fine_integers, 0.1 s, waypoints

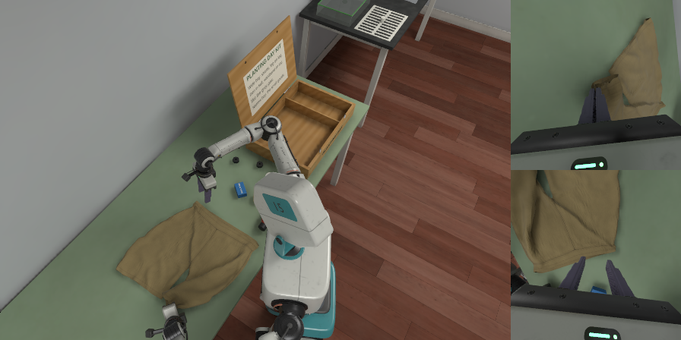R 441 -311 192, 9 4 -99, 60 -80 2, 50. L 490 145 34, 27 -49 -83, 41 -72 56, 3. Base. Camera 114 540 1621, 7 -58 -81, -99 -13 0
44112,-31050,19190,-29694,-9901,-1574,5041,48973,14467,3379,24707,6491,1960,284,0,0,0

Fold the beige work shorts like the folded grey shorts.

43763,-31489,19193,-29672,-9814,-1636,5041,48840,14902,3380,24710,6481,1952,21,0,-2,-135
